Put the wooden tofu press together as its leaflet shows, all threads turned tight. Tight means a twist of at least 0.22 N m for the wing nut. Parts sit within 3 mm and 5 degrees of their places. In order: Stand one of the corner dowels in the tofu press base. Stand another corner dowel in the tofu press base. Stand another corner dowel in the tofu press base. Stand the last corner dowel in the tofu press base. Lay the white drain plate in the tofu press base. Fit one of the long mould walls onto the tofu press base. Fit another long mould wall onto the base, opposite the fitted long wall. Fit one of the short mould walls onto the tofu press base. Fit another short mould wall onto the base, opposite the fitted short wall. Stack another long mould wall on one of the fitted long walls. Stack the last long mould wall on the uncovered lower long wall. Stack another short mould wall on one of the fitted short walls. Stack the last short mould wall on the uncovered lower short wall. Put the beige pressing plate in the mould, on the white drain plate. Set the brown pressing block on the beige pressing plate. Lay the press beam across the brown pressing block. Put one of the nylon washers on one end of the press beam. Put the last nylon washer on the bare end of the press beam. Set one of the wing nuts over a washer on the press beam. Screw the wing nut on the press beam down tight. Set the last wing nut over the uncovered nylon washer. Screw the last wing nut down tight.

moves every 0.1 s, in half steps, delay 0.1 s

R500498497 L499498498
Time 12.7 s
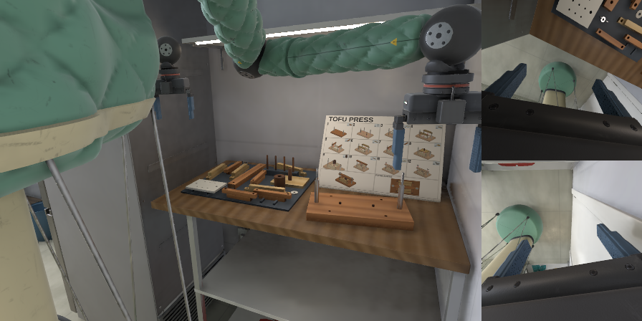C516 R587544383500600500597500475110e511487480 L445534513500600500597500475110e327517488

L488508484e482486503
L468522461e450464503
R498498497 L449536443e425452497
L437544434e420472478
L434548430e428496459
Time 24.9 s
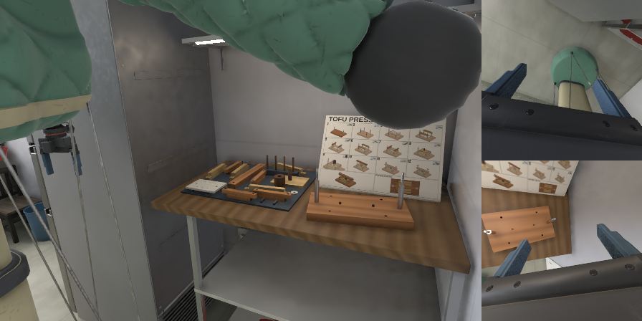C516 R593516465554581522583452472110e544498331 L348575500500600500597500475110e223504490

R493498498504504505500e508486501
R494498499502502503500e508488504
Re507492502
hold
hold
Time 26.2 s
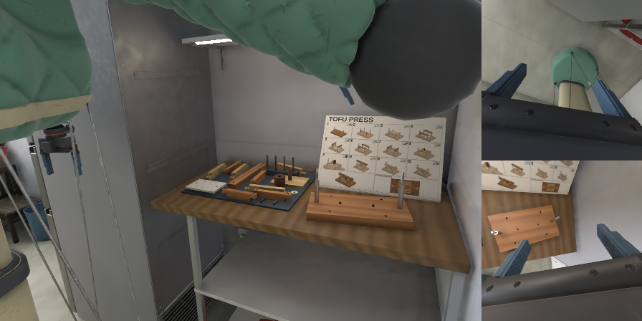C516 R592516465553582523584455470110e545496330 L348575500500600500597500475110e223504490

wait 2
R497498500
R497502502501500502500
R495504504500500503500
R494508505500498503500e504506512
R493510508500498503500e504510515
R493514510498498504500e505512516
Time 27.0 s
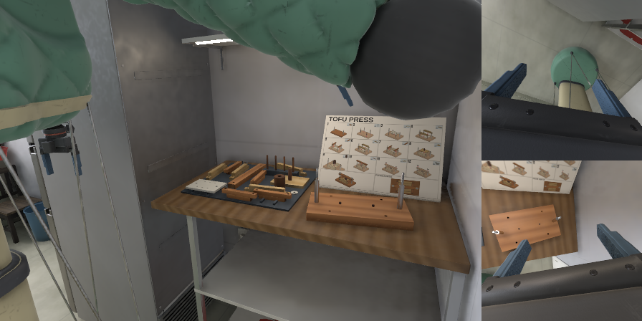C516 R591518466551583523585456470110e545496331 L348575500500600500597500475110e223504490

R491516512499496506500e506508518
R489520516499496506500e505512519
R488522517499496506500e505514524
R487524520498496507500e507514525
R484528522499494508500e505518526
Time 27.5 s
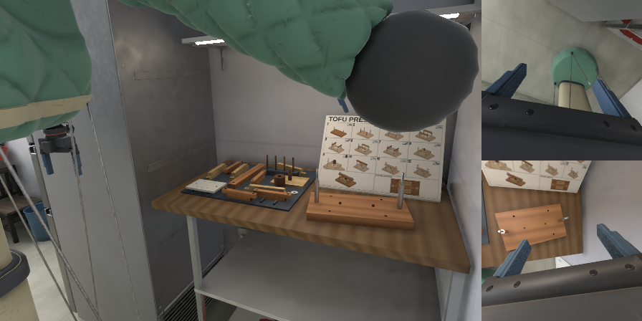C516 R590524470547585523587459473110e545500335 L348575500500600500597500475110e223504490

R484528525499494508500e506518528
R482532526499494508500e506518531
R482530529499492508500e507518532
R479534531497492510500e507520535
R475536537497490510500e508522540
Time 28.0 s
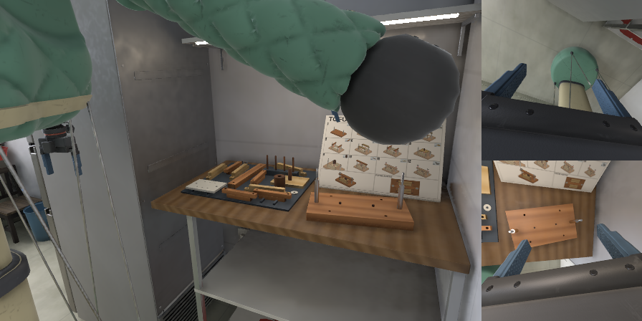C516 R586532477539589524592466479110e546505341 L348575500500600500597500475110e223504490

R475534539497490510500e507522542
R473536541499490511500e506522544
R470534543499490511500e507522545
R468536544497488510500e506522548
R465536547497486510500e506522551
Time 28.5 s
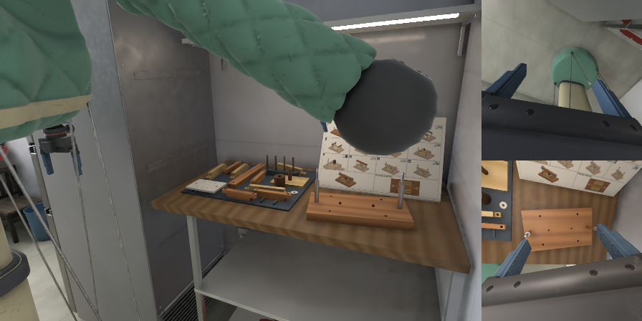C516 R580543488528593525596475488110e547511351 L348575500500600500597500475110e223504490

R465534550497488510500e507518552
R463534551497488510500e507518555
R462532552497486510500
R459530554497484510500
R460528556499484508500
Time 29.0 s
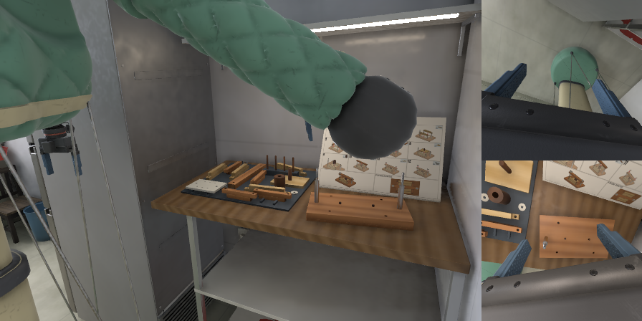C516 R570554503515596524599484502110e549517367 L348575500500600500597500475110e223504490

R457526556499484508500e506514561
R457526556497484510500e509510564
R457522556496484508500e508508567
R456522554498484507500e505510566
R457520556498484507500e505506566
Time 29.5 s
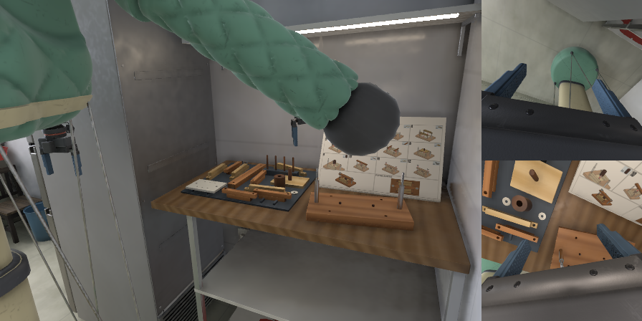C516 R559562519504597522598492517110e551519382 L348575500500600500597500475110e223504490

R457516553498484507500e505504569
R460512553496484505500e505502569
R459514552496484505500e503500570
R460510550497484502500e503496570
R462508549497484502500e503494570
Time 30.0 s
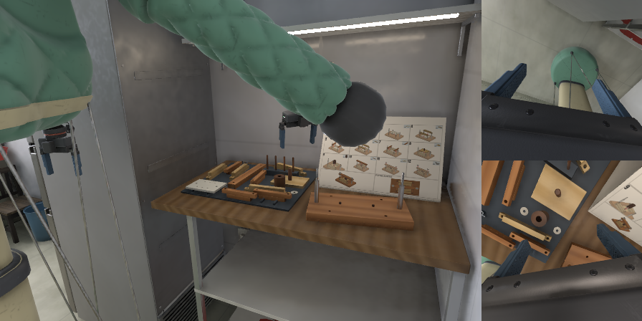C516 R550567532497598519595497530110e553519395 L348575500500600500597500475110e223504490

R464506548497482502500e503492570
R470504546497484502500e504490568
R471502545497484502500e504486568
R474500542496486501500e501486564
R475498539497486500500e501484564
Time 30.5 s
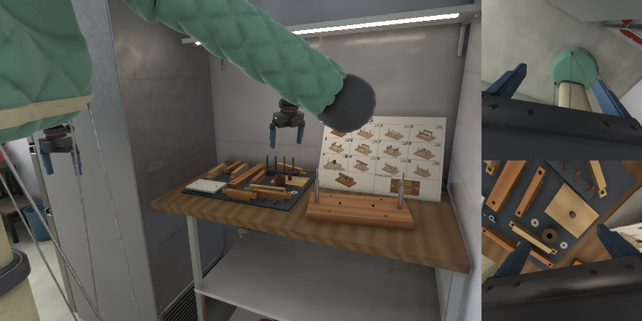C516 R542570545492599515590501544110e555515410 L347575500500600500597500475110e223504489

R478498537496486498500e500482563
R484496535496488498500e501480560
R486492534497488500500e501480560
R487494533496488498500e499480558
R489492531496488498500e498478557
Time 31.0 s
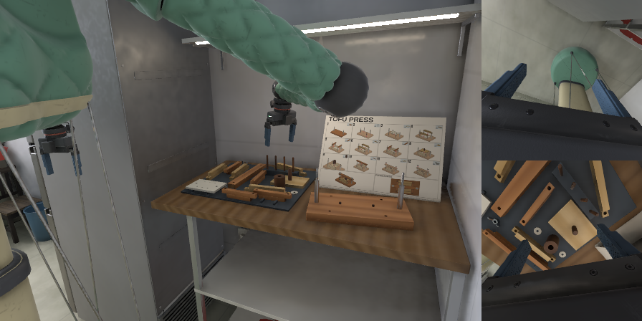C516 R537570555491599510584502554110e556509424 L347575500500600500597500475110e223504489

R493490528498490497500e499476551
R495490526498490497500e498476550
R497490522498490497500e498478547
R500488523498492497500e498478547
R503488520498492497500e497478545
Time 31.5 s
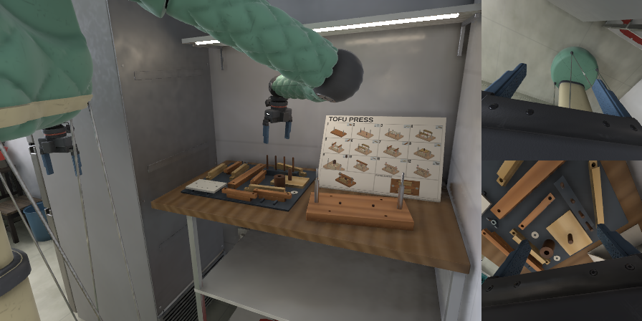C516 R535569564493600506578502563110e557500437 L347575500500600500597500475110e223504489

R503488518498492497500e496478544
R503486518498494497500e496478541
R505486516496494495500e495480539
R507488512e495482536
R507488512498496497500e496482534
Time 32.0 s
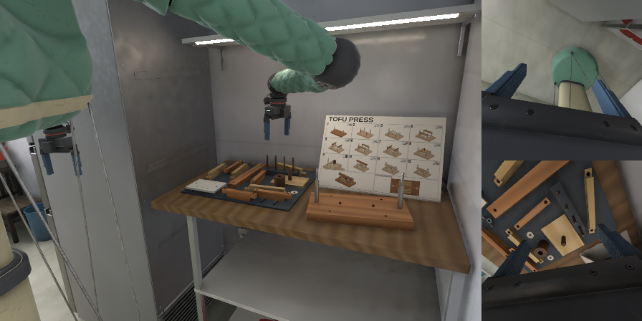C516 R537567569496600503574501567110e558495443 L347575500500600500597500475110e223504489

R509488511498496497500e494484532
R504488509498496497500e493486528 L499498498
R505488506500496497500e494488525
R505488506500496497500e493494523
R505492504e493494523
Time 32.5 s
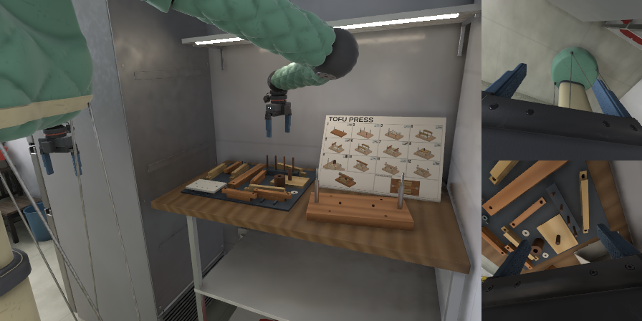C516 R539564572499600501571500570110e559490447 L347575500500600500597500475110e223504489

R502494503499498498500e493494523
R502492503
R501494502
hold
hold
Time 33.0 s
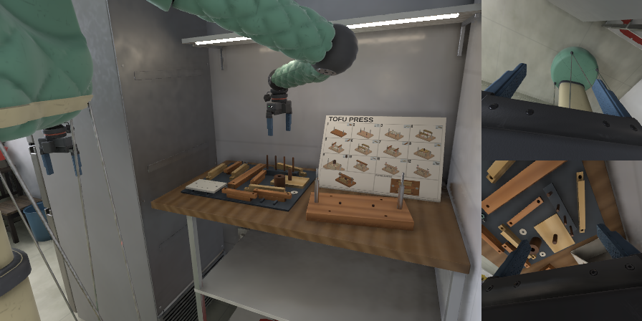C516 R540563573500600500570500571110e559488449 L347575500500600500597500475110e223504489

R499500496500500500460
R513514490500498500460
R527534482500498500460
R541562474500498500460
R548580471502496499460
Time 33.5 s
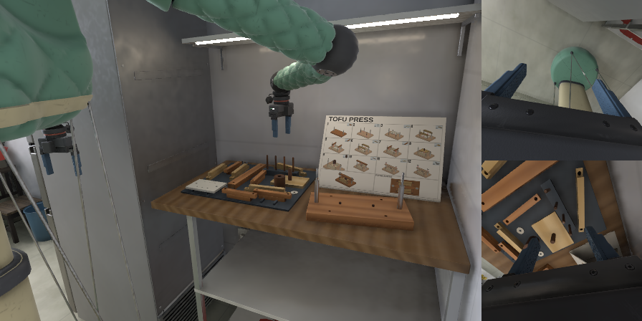C516 R543567572500600500570500572069e559488448 L347575500500600500597500475110e223504489

R545578473500496497478
R536566478e489520506
R520536487
R506510495
hold
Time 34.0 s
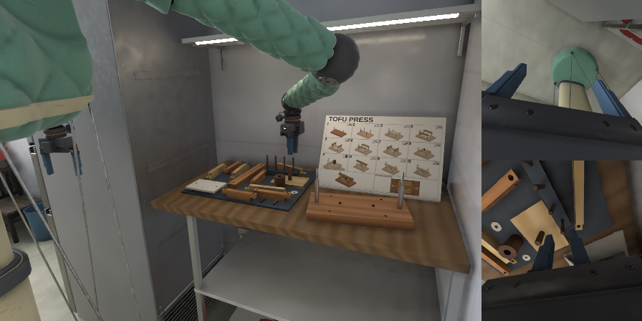C516 R553585566500600500568500573026e558493445 L348575500500600500597500475110e223504489

R498496497500500500500
R499498498
R499516498
R496536498501500502500
R496546498
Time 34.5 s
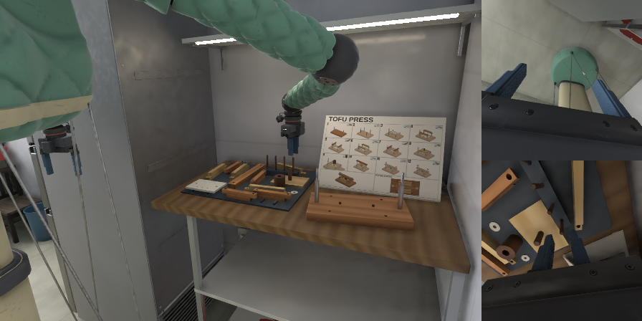C516 R553587566500600500568500573026e558494445 L347575500500600500597500475110e223504489

R497540500
R497524500
R499506498
hold
hold
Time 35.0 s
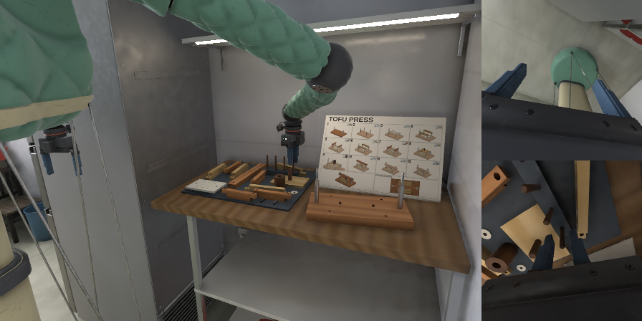C516 R553596567500600500568500573026e555498446 L348575500500600500597500475110e223504489

R499496498500500500474
hold
hold
hold
R498492497
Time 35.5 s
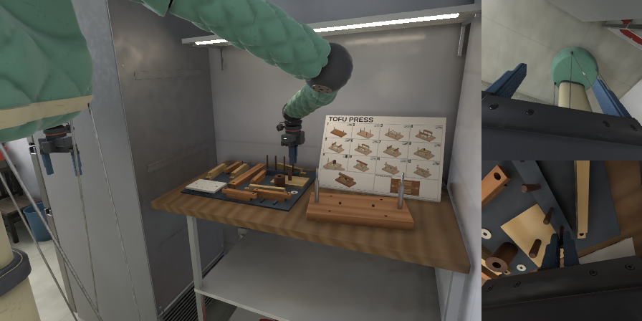C516 R553595567500600500568500573007e555498446 L347575500500600500597500475110e223504489

R498468497
R499440496
R504420482
R511422461e527464472
R523450432500502500500e532466450
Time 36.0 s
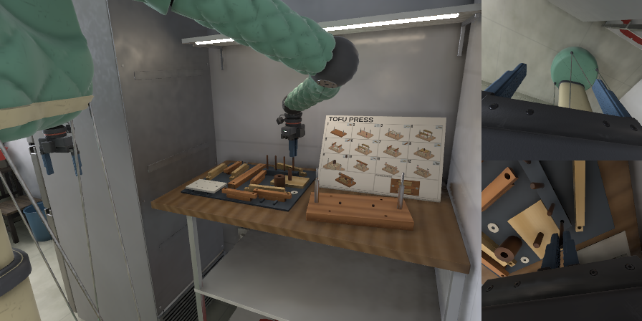C516 R553586565500600500568500573007e558494443 L348575500500600500597500475110e223504489

R531482408500504500500
R534506396
R535512395498504501500
R537514394498504501500
R534512396501504502500
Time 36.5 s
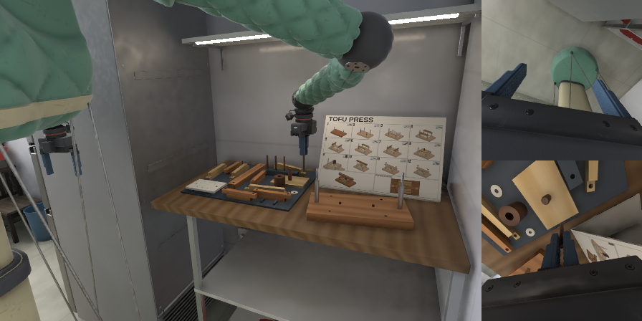C516 R561581542500600500570500572007e568485422 L347575500500600500597500475110e223504489

R533512395
R534512393500504500500
R536512392
R534514396500504500500
R527516414
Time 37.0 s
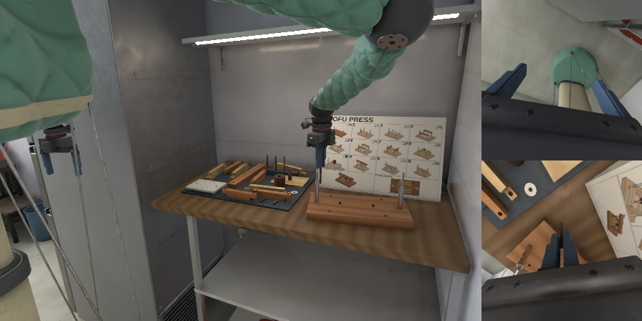C516 R571585515500600501572500569007e573475400 L348575500500600500597500475110e223504489

R520518437
R510512464
Re500498507
hold
hold
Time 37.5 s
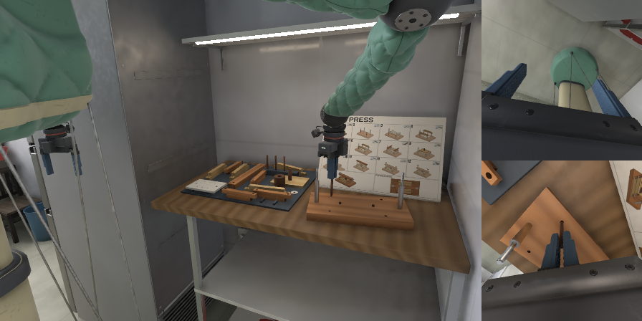C516 R576589501500600501573500568007e575469392 L348575500500600500597500475110e223504489

R497498500499502498500
R497500502
hold
R497498500
hold
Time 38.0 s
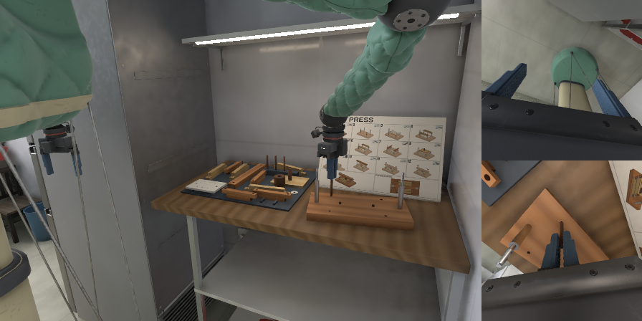C516 R576590501500600500574500568007e574470392 L348575500500600500597500475110e223504489

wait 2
R497498500
R497502500
R497508500
R499516498
R499522498500500500500
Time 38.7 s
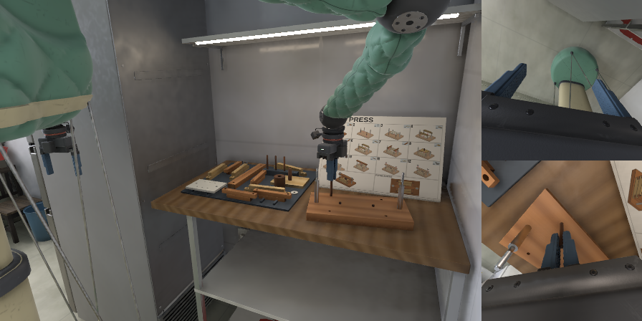C516 R576592501500600500573500568007e574470393 L347575500500600500597500475110e223504489

R497518500
R497510500
hold
hold
R499500498502500499519
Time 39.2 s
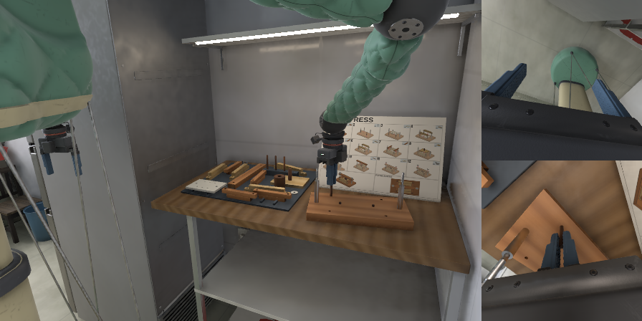C516 R576595501500600499573501568007e574473394 L348575500500600500597500475110e223504489

hold
hold
hold
R499492498500500500500
R498466497
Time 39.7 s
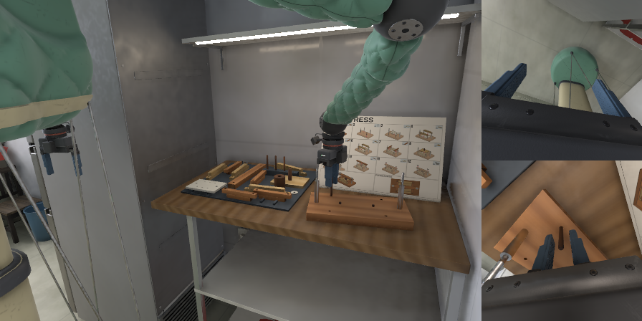C516 R576596501500600500573500568026e574473394 L348575500500600500597500475110e223504489

R496436498
R495416504
R491412514
R479432541500498500500
R463458571
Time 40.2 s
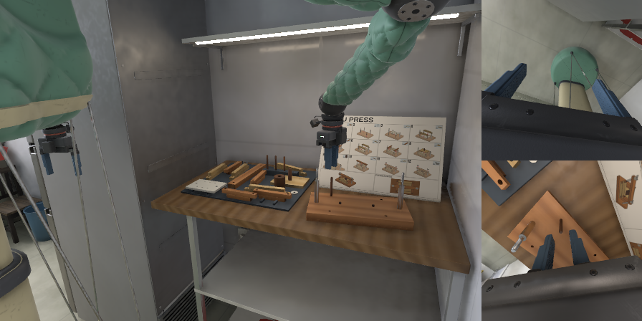C516 R575579503500600500573500568026e575466391 L347575499500600500597500475110e223504489

R455484590500496500500
R454502595
R452510599500496500500e480558593
R451510598
R451508598502498499500
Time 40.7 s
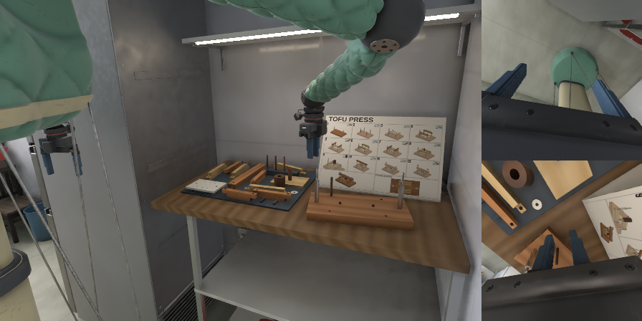C516 R564578528500600500571501570026e572477407 L348575500500600500597500475110e223504490

R452510595502496499500
R453510596
R451510598500496500500
R451510598
R453510594502498499500e452532602
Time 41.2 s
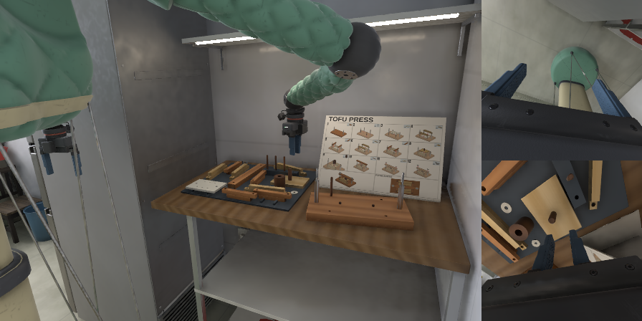C516 R550582557499600499569501572026e562492436 L347575500500600500597500475110e223504489

R461514580502498499500
R472512559502498499500
R482506532
R493498510
hold
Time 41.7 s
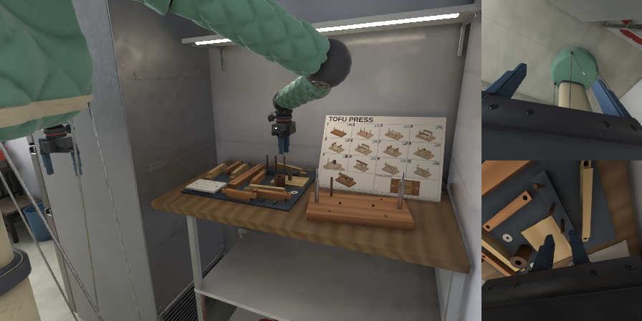C516 R544585571500600500568500573026e555495448 L347575500500600500597500475110e223504489

hold
R499498498
hold
hold
R499500498
